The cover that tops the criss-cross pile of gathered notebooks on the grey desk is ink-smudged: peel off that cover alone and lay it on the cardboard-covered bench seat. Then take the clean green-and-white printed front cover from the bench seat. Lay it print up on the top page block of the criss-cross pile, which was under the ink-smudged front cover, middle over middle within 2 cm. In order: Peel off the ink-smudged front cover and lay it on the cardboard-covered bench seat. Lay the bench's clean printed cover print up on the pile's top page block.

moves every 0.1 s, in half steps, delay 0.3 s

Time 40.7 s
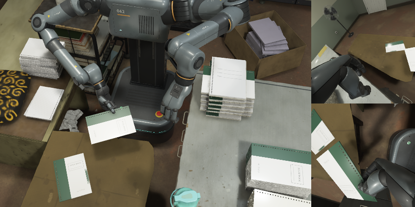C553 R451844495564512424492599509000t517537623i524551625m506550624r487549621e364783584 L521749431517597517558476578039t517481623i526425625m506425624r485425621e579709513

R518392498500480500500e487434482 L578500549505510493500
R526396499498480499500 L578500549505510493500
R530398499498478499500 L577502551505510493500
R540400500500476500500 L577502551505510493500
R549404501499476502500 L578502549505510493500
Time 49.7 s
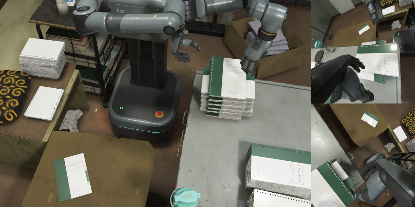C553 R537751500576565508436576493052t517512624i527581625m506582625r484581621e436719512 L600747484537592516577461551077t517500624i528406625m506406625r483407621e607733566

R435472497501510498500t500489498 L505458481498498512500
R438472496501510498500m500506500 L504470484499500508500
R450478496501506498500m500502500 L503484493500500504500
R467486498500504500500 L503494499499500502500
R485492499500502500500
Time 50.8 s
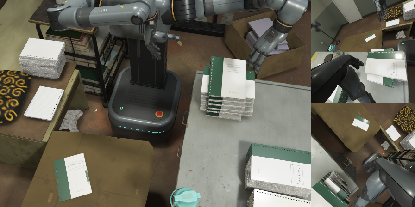C553 R514741498578562499438578501096t517487622i529606623m506607624r482607621e412718515 L602733478523596514580473553096t517513622i529394624m506393625r482393621e606727555

hold
hold
hold
hold
hold
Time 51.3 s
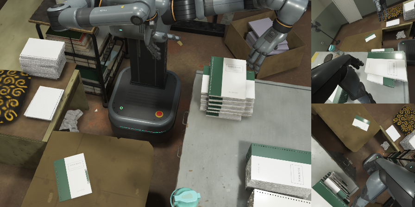C553 R514741498578562499438578501096t517487622i529606623m506607624r482607621e412718515 L602733478523596515580473553096t517513622i529394624m506393625r482393621e606727555

hold
hold
hold
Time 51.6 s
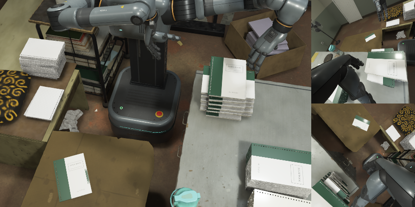C553 R514741498578562499438578501096t517487622i529606623m506607624r482607621e412718515 L602733478523596515580473553096t517513622i529394624m506393625r482393621e606727555

hold
hold
hold
hold
hold
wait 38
done
